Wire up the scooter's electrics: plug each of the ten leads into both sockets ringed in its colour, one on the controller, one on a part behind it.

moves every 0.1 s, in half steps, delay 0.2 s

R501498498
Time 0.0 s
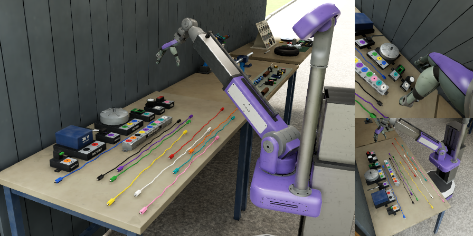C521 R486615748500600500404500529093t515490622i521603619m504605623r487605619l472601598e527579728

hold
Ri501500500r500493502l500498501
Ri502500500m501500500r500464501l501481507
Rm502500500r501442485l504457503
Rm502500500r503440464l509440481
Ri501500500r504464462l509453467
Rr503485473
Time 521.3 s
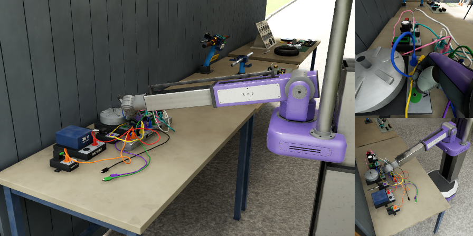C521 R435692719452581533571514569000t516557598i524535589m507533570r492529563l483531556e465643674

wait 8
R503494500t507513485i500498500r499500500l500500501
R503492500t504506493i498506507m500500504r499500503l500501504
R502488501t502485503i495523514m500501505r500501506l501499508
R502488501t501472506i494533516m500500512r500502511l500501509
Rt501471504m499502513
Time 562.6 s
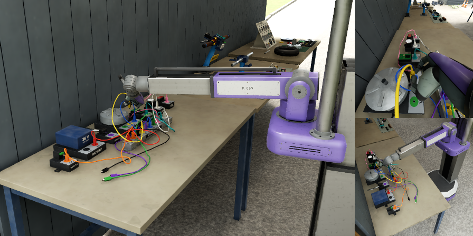C521 R436666719448578535569514571000t518539602i519562605m507532569r492529563l482531555e469622672

R503560500t499493507i500499500m499504517r499503515l500502515
R503550500t499497507i500496500m499504518
R503536500499500502500t499498505
R502518501t500502502i500497499l500501504
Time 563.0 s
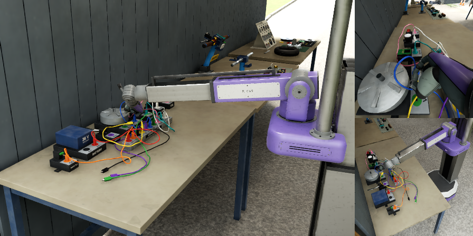C521 R435678720448577537570513570000t518544599i520556603m507533574r492529567l483531559e467633672

Rt500503500m500501501
Rt501502498i501495497m500500497r500499497l500500498
Rt501500498i501497497m501498496r500499496l501499497
Ri501497498m500498496r500499496l501499496
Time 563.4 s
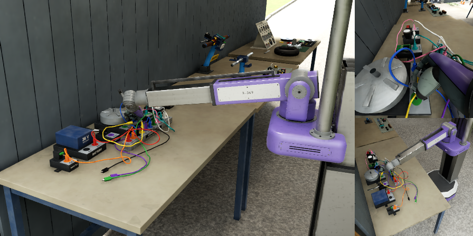C521 R435683720448577537570514570000t517542604i519554604m506536587r491532578l482532570e467638672

Rt500500499m500499497r500499497
R504492498t500498500i500501500m500500499l501500499
R506486495t499493501i498508502m500501502r500500501l500501502
R513472490t499490500i498514502m500502505r500501503
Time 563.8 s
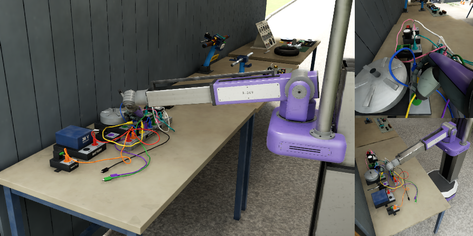C521 R435683720448577537570514570000t518541603i520553602m506534582r491531575l482531566e467638672

R517462485t500489502i498512502m500501503r500501503
R516454479501494496500m500501503l500501502
R508454476500486490500t500497500l500501503
R497464475502474481500l500500503
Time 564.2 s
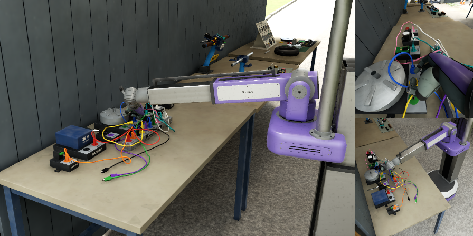C521 R437678718448577537570514570004t517531604i518565605m506536586r491531577l482532567e469633670

R485476476504462472500l500500501
R474486478505450464500l500500501
R466494479507442455500
R464498478509438452500
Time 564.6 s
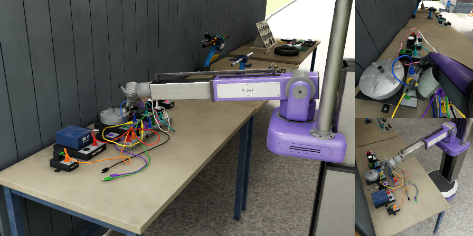C521 R437671713452583529558505582008t517528604i518567605m506536587r491531578l482532570e471627666

R465498476511436450500
R469496478512438451500
R470494480514438453500
R472492481515438451500
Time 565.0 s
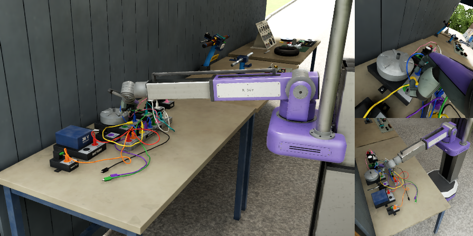C521 R430671707473595519516485598008t517528604i518567605m506536587r491531578l482532570e467626664

R475492483518438451500
R475490486519440452500
R477490487519446456500
R481492488516454462500
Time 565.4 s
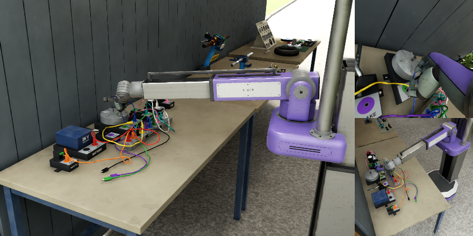C521 R425670703499597524465477591008t517528604i518567605m506536587r491531578l482532570e463625661

R488496493515464471500
R492504497509476482500
R498512499505488491500
R500514500
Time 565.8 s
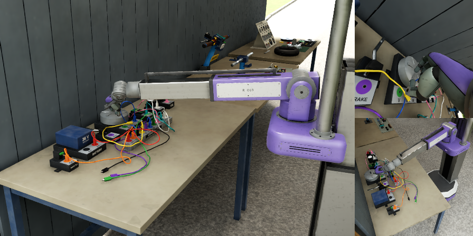C521 R421669701515591539432481570008t517528604i518567605m506536587r491531578l482532570e460624659

R502510501
R502504501500500500500
hold
hold
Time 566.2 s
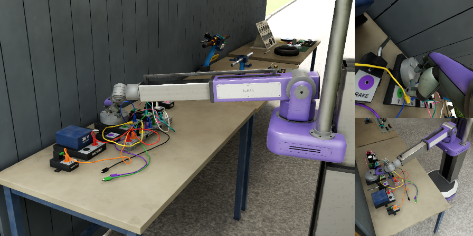C521 R420672701517589542427483566008t517528604i518567605m506536587r491531578l482532570e459627659

R504516501
R504536501
R502552501
R502556501
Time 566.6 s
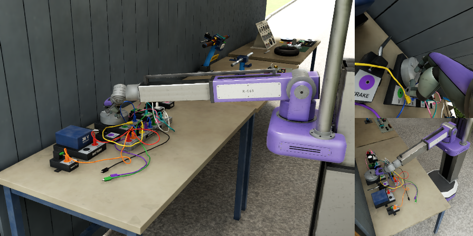C521 R420673701517589542427483566008t517528604i518567605m506536587r491531578l482532570e459628659

R503550500
R503536500
R503524500
R503518500
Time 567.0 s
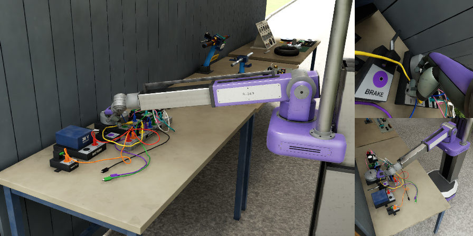C521 R420684701517589542427483566008t517528604i518567605m506536587r491531578l482532570e459638659

R502508501
R502502501
hold
hold
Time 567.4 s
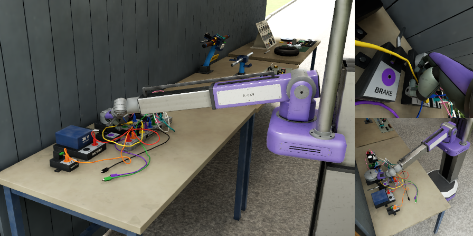C521 R420689701517589542427483566008t517528604i518567605m506536587r491531578l482532570e459642658

Rt500501500i500498500
Rt500505500i500495499
hold
Ri500495499
Rt500502500i500496499
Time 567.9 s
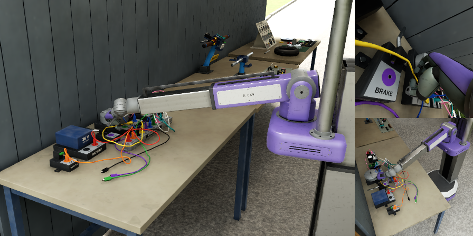C521 R420689701517589542427483566004t517531604i518564605m506536587r491531578l482532570e459642659

Ri500496499
Rt500502500i500496499
Rt500503500i500496499
Rt500504500i500496499
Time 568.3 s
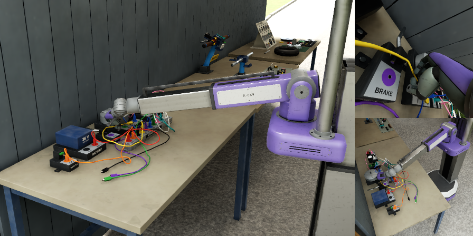C521 R420689701517589542427483566000t517534604i519559604m506536587r491531578l482532570e459642659

Rt500504500i500496499
Rt500504500i500496499
hold
Rt501503500i501496499
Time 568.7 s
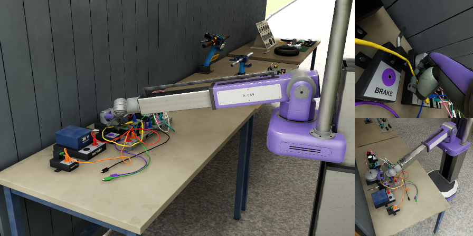C521 R420689701517589542427483566000t517538604i519555603m506536587r491531578l482532570e459642659

Rt501504499i501495498
hold
Rt500502498m500500499
Rt501507495i502492494m500499496r500499496l501499498
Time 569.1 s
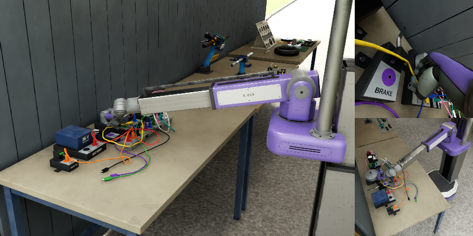C521 R420689701517589542427483566000t518539605i520554604m506536587r491531578l482532570e459642659

Rt502512492i503488491m500498496l501499496
Ri503488491m500498496r500499496l502499496
Rm500498496r500499496l502500496
Rt501512493m500498496r500499496l502500496
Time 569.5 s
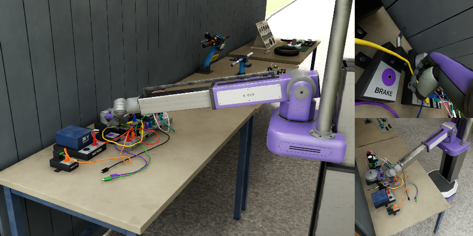C521 R420689701517589542427483566000t518540604i520553603m507535583r492531575l482531567e459642659

Rm500499496r500499496l501499496
Rm500499496r500499496l500499496
Rm500499496r500499496l500500497
R502496501m500499496r500499496l500500498
R503490500m500499496r500499496l500500498
R504478501m500500496r500500496
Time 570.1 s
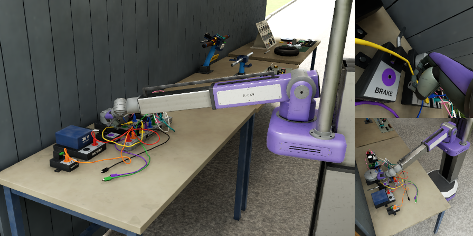C521 R420689701517589542427483566000t518540604i520552603m507532577r492529570l483530560e459642659

R507460500l500501499
R509442502m500501498r500500497
R517428501m500501498r500500497
R526420502l501500500
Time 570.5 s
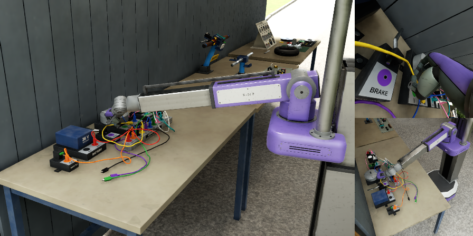C521 R421685701517589542427483566000t518540604i520552603m507532572r492528566l483531557e459638659

R536418502m500500499
R543420500
R545422491
R542424482
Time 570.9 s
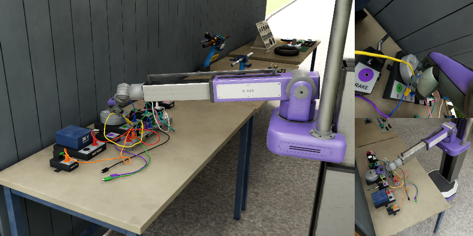C521 R425669701517589542427483566000t518540604i520552603m507533570r492528564l483531556e464625659

R533432477
R525444477
R517460481
R511474489
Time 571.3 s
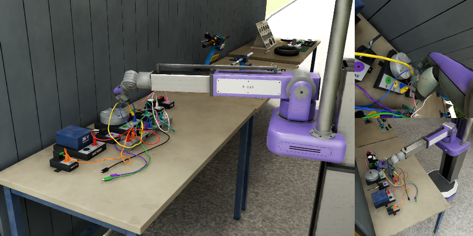C521 R433654698516589542427482566000t518540604i520552603m507533570r492528564l483531556e473611656

R506486495
hold
hold
hold
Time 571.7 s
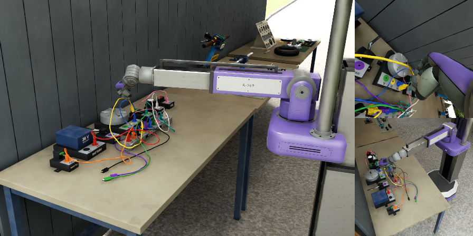C521 R436648696517589542427483566000t518540604i520552603m507533570r492528564l483531556e475606653

hold
hold
hold
hold
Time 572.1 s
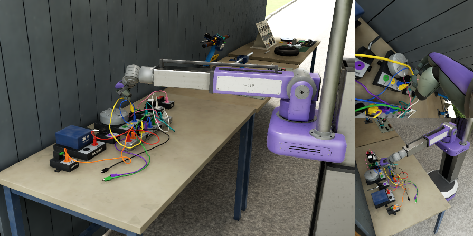C521 R436648696517589542427483566000t518540604i520552603m507533570r492528564l483531556e475606653

hold
hold
hold
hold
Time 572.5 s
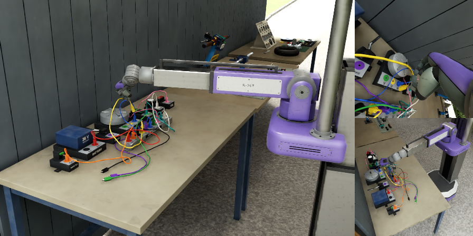C521 R436648696517589542427483566000t518540604i520552603m507533570r492528564l483531556e475607653

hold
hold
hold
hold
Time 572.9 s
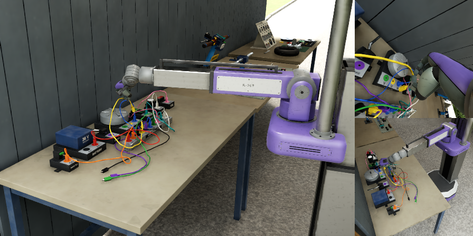C521 R436648696517589542427483566000t518540604i520552603m507533570r492528564l483531556e475607653

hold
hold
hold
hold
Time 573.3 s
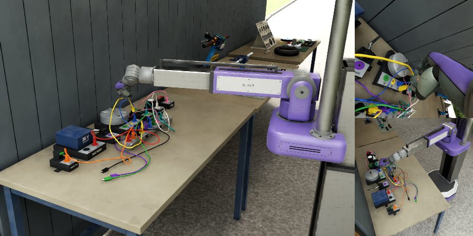C521 R436648696517589542427483566000t518540604i520552603m507533570r492528564l483531556e475607653

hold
R503492500
R503482500
R503470500
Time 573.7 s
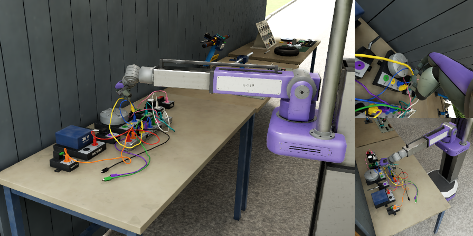C521 R436648696517589542427483566000t518540604i520552603m507533570r492528564l483531556e475607653

R503460500500498500500
R505460494500494500500
R508466486502488501500
R513480477502480501500
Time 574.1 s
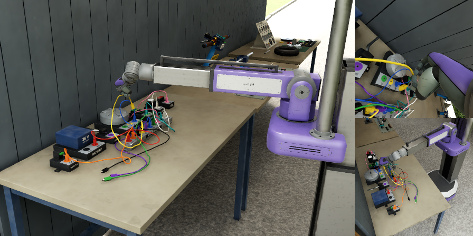C521 R436643695517589542427483566000t518540604i520552603m507533570r492528564l483531556e475602653

R514492468502474501500
R516502459502466501500
R521506450503458500500
R525508441504452501500
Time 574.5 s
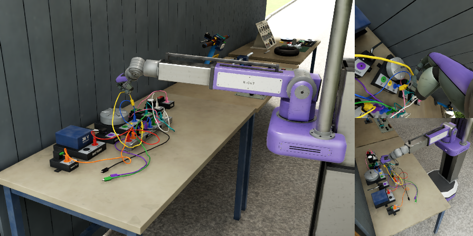C521 R437639691511589545419482556000t518540604i520552603m507533570r492528564l483531556e481599651

R526510434503446502500
R529512426503440502500
R533514422503434500500
R532514419503432500500
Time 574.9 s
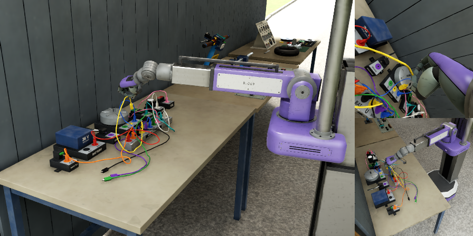C521 R441641679495587548405480525000t518540604i520552603m507533570r492528564l483531556e496602646

R531512418503430500500
R531512418502432501500
R532514416502430501500
R532514416503430502500
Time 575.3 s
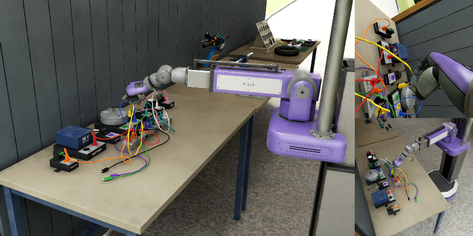C521 R447644662473586543404481477000t518540604i520552603m507533570r492528564l483531556e512605644

R530512415503430502500
R530512415503430500500
R530514415503428500500
R529514416503428500500
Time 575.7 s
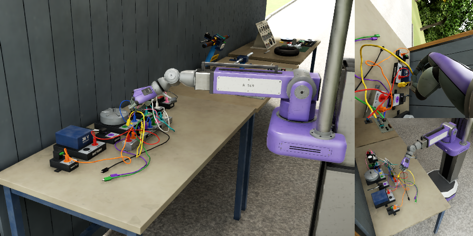C521 R453647643454584529427482435000t518540603i520552603m507533570r492528564l483531556e519608644

R530514415501428498500
R530514415501430498500
R532514416503430500500
R532514416504430498500
